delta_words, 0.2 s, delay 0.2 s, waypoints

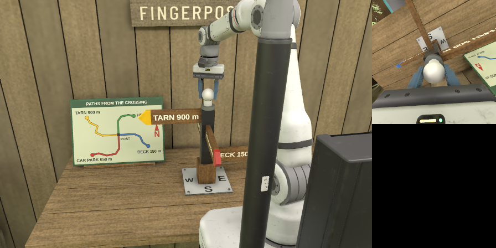R 84 359 1102, 0 100 -1, -97 0 26, 46. Base. Camera 752, 0 40 92, 100 0 0

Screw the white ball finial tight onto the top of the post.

R near 1 tipaway 0 open 28 B500500501
